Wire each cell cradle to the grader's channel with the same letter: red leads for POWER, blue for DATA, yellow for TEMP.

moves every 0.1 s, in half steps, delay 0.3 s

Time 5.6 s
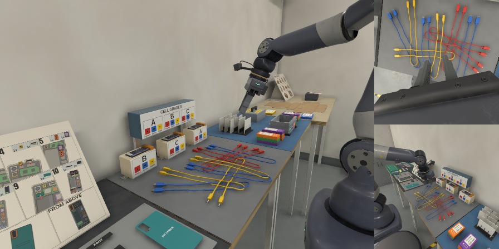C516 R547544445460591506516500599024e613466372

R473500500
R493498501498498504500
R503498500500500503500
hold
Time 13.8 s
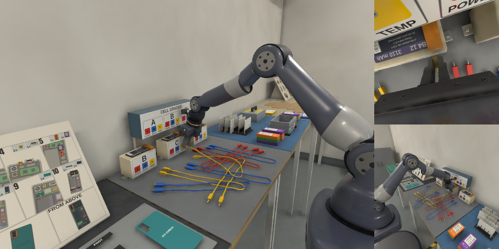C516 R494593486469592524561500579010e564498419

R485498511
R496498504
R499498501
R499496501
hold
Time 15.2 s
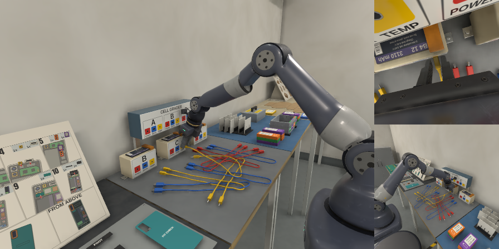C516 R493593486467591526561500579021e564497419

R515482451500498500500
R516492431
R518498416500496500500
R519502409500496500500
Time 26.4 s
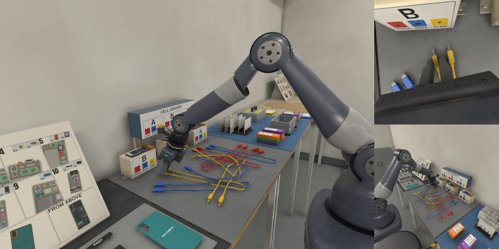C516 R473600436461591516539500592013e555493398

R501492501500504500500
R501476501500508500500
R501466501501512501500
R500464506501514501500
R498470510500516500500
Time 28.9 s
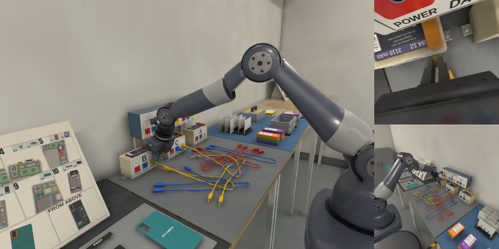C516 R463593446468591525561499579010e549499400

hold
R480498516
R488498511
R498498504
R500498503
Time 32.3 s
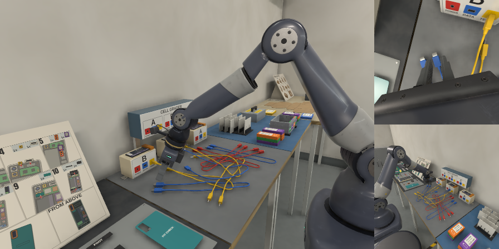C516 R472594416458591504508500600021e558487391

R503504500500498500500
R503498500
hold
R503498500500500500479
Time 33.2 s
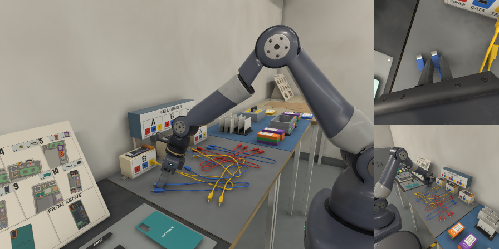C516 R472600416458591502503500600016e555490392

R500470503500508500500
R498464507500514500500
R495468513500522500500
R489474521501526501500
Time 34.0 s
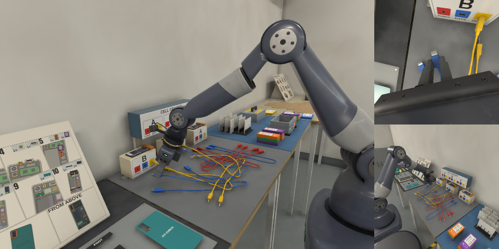C516 R470592420459591510521499598016e558487391

R481500542501534501500
R480500540500534500500
R480502537500532500500
R480508532500522500500
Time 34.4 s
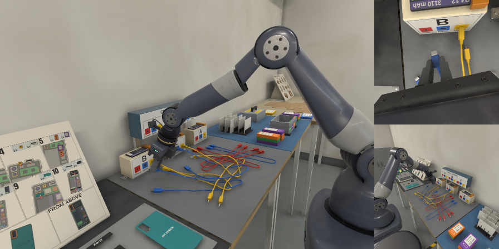C516 R466591428462591519544499590016e555490392

R483510523500510503500
R492506512
hold
R503498500500500500500
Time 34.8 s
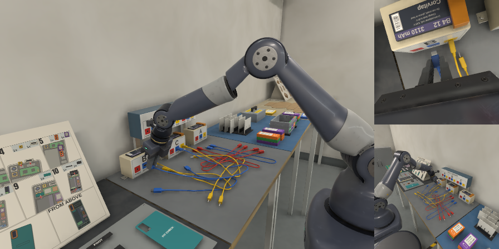C516 R461593436467591526561499579016e550496394

hold
R501498501
R497496503
R494498505
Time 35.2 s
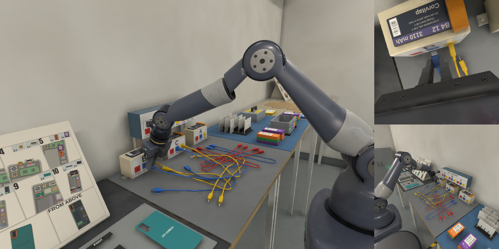C516 R460593437466591526561500579016e549497395

R493498507
R490498509
R485498514
R482498516
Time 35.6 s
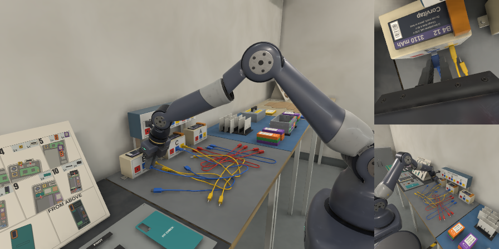C516 R459593437467591526561500579016e548498395

R481498518
R479498519
hold
hold
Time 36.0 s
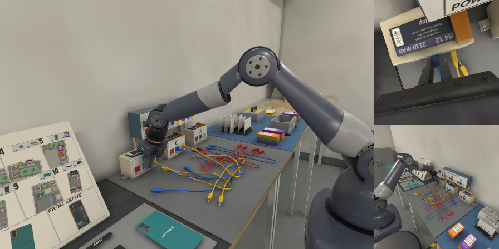C516 R457593439468591525561500579016e546501396

hold
R481498518
R490498509
R500498503
R501498501
hold
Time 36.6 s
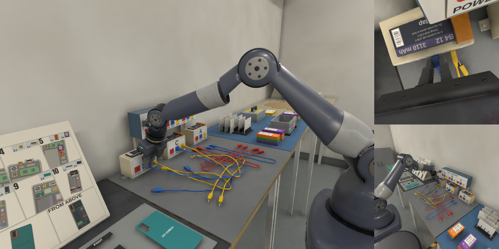C516 R457593439469592524561500579016e545502397

hold
R501498504501500501510
R500498503501500501506
hold
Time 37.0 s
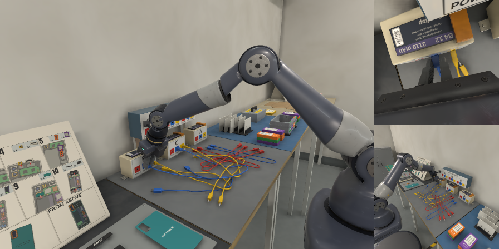C516 R457593439467591526561500579016e546500396

R503498500
R507488499
R516470496
R530464503
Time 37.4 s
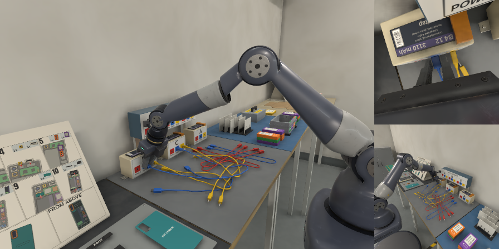C516 R457593439466591526561500579022e546500396

R546472523
R560482545
R571490560
R579494568
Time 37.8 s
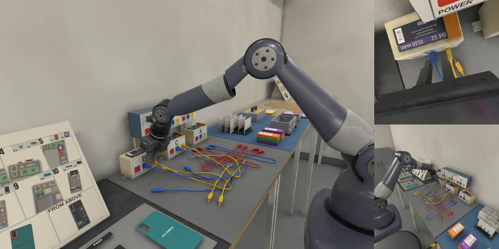C516 R461588440466590526561500579022e550496395

R582496571
R581496570
R582494571
R581496570
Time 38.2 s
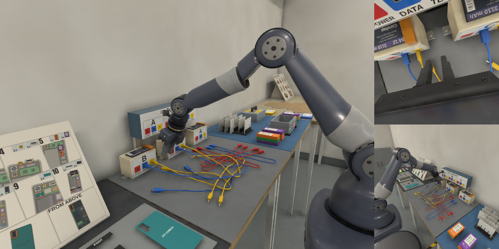C516 R477586453466590526561500579022e559490400

R582496571
R581496570
R579494571
R578496570
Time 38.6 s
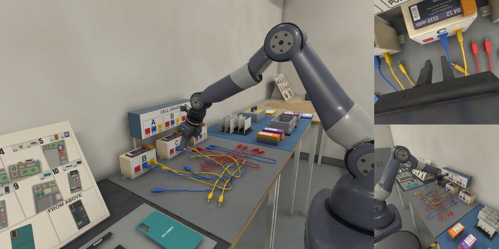C516 R495586468466590526561500579022e568486406

R579498568
R572504561
R562516552
R545526540
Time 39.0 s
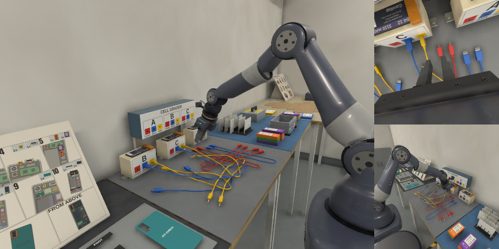C516 R512585483466590526561500579022e576485413

R529532525
R515526511
R507512505
hold
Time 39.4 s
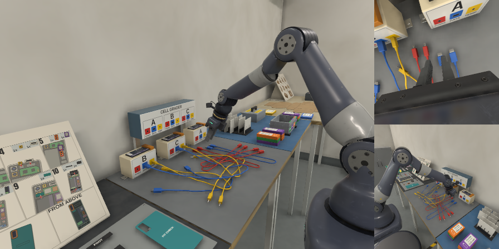C516 R524589494466590526561500579022e581487419

hold
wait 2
R500512494
R499526493
R499536496
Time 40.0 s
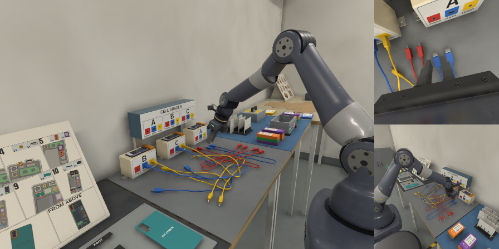C516 R525592495467591526561500579022e581488421

R500538497
R501522499
hold
hold
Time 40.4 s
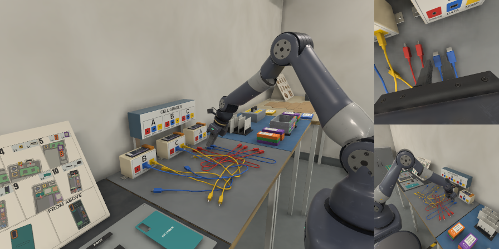C516 R525597494467591526561500579022e579490423

R503498500500500500478
hold
hold
hold
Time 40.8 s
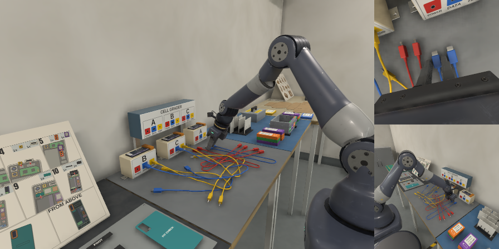C516 R525600494467591526561500579022e579491424

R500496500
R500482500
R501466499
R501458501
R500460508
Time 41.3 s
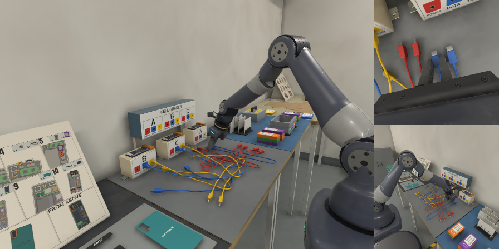C516 R525600494467591526561500579016e579491424

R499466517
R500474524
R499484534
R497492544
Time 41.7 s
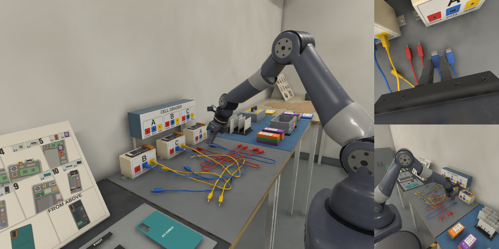C516 R525592495467591526561500579016e580488422

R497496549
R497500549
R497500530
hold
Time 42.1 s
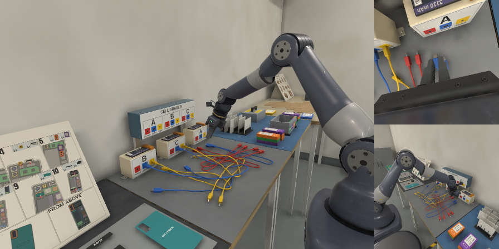C516 R524588502467591526561500579006e580491425

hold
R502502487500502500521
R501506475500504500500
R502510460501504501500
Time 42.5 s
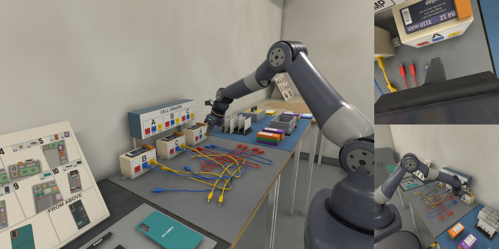C516 R524589509467591526561500579000e580495429

R501512453501504501500
R502510460500506500500
R503506470
R501502483
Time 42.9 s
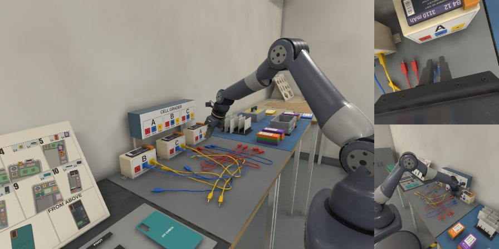C516 R524590504467590527563500578019e580492426

hold
hold
hold
R504506507496500504500
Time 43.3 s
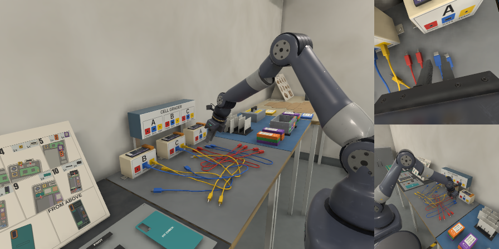C516 R524592498468590528565500576021e579490423

R507512513491500508500
R507516513490498509500
R502514509491498508500
R501518504494498505500
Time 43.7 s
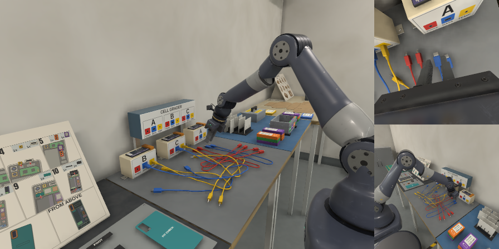C516 R524593499466590526565503576021e580490424

R501520501
R507510505
R511504509
R514504512
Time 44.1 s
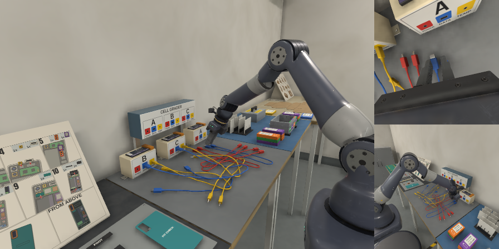C516 R524597501461590520564510576021e580494428

R512504513
R511504512
R509502510
R507496507
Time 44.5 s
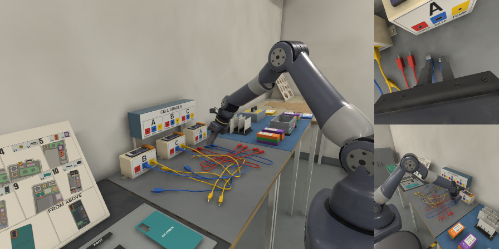C516 R526597503461590520564510577021e581495430

R501490499
R493488487507502493500
R487494474515500489500
R483500470512500492500
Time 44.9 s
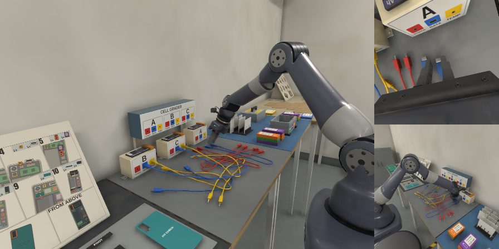C516 R528597504461590520564510576021e582495431

R487504474506500495500
R492516486503500497500
R497524494
R500518497
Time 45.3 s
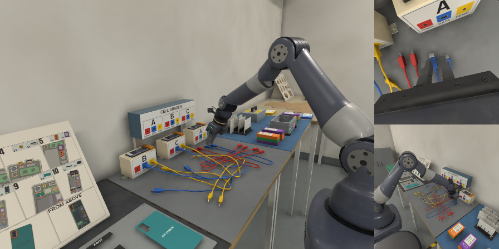C516 R524596499466590527564501577021e579492426

hold
hold
R501498499500500500479
hold
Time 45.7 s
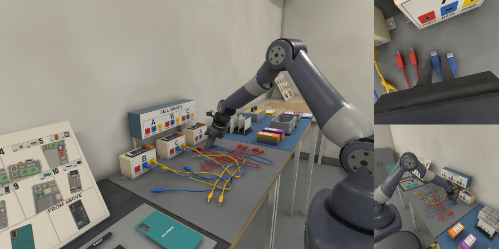C516 R524600498467590528564500577021e578493426

hold
hold
R500494500
R501478499
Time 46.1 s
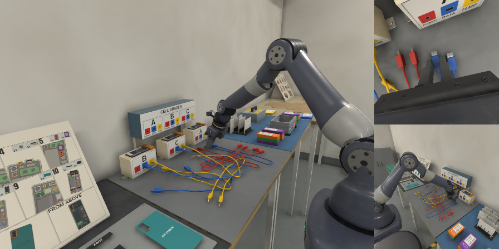C516 R524600498467590528564500577016e578493426

R503460500
R501456504500498500500
R500458511
R501468521500498500500
R500478530500498500500
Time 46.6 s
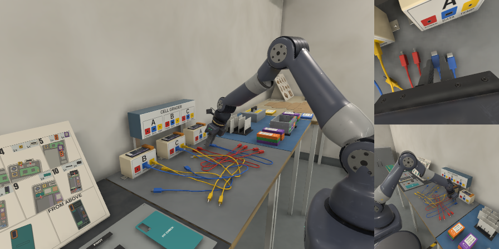C516 R524596498467590528564500577016e579492424

R501488540500498500500
R499494547500498500500
R497504547
R495512542501498501500
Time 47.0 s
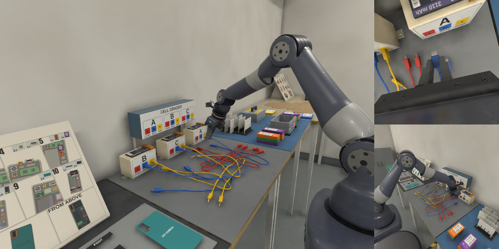C516 R523589503467590527563500578016e580491425

R493520531
R494522520
R495514510
hold
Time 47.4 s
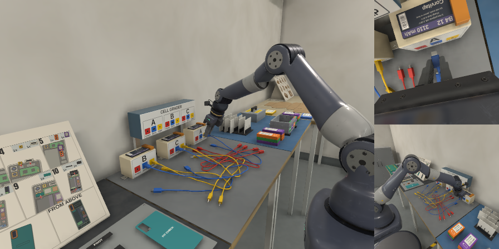C516 R523590513467591526562500579016e579498431

R501498499
hold
hold
R499498501500498500500
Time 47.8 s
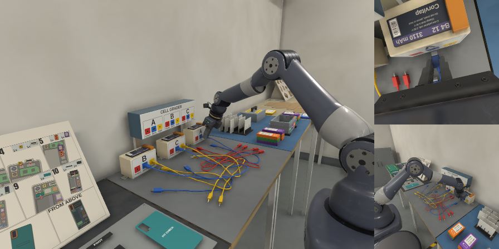C516 R522593516466590527562500579016e577501434

R494500503
R491500505
R488498508
R485498511
R481498515
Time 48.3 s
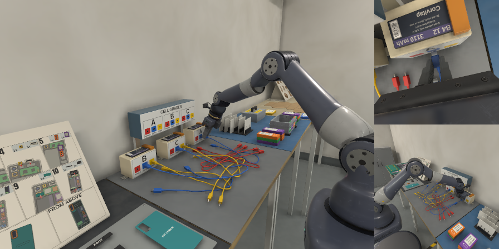C516 R521593516466590526561500579016e577502434

R478498517
R475498520
R480498516
R480498516506500503500
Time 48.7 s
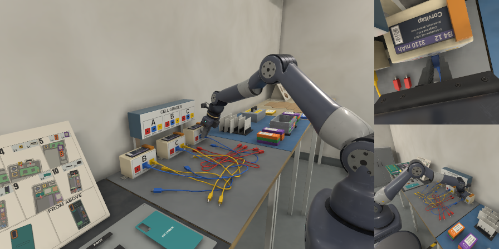C516 R519593518467591525561500580016e576504436

hold
R481498515
R491498508
R500498500
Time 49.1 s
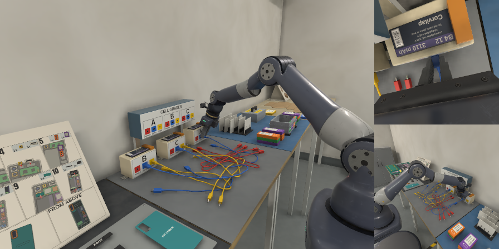C516 R519593518469592524561500579016e575506436

R501498499
hold
hold
R500498500501500501510
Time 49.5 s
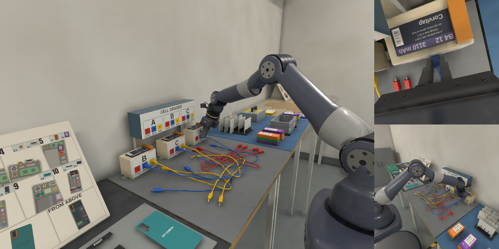C516 R519593518467591526561499579016e575504436

R500498500501500501506
hold
hold
R503496497
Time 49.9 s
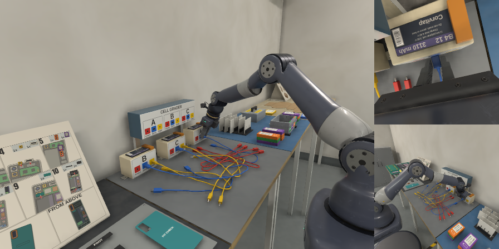C516 R519593518467591527561499579025e576504435

R507482493
R515470489500504500500
R522470488500518500500
R527476488500532500500
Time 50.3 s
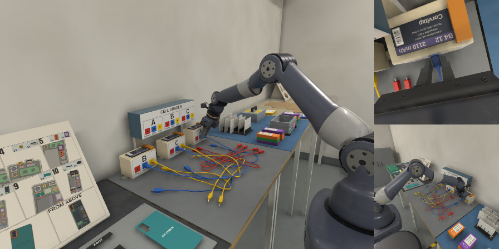C516 R519593518467590527561499579022e576504435

R532484487500536500500
R536490486500538500500
R536494486500538500500
R535496484500536500500
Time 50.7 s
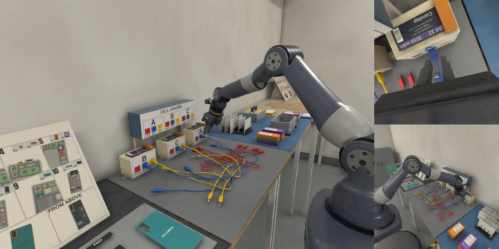C516 R524587515471590532573499568022e578498431

R535496484500536500500
R537496485500538500500
R537496485500538500500
R537498485500536500500
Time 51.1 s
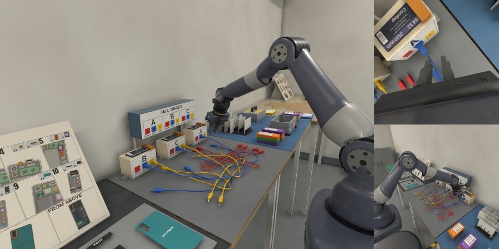C516 R531586512481590538589500545022e580492426

R536496486500536500500
R536496486500538500500
R537496485500538500500
R537496485500538500500
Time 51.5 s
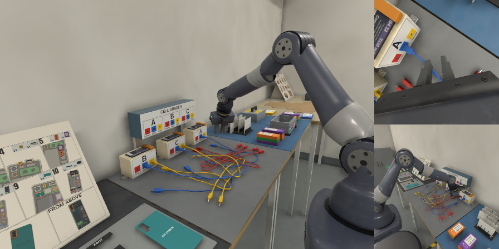C516 R539586509492590542598500519022e581489422

R536498483500536500500
R536498483500536500500
R536498483500538500500
R536500483500538500500
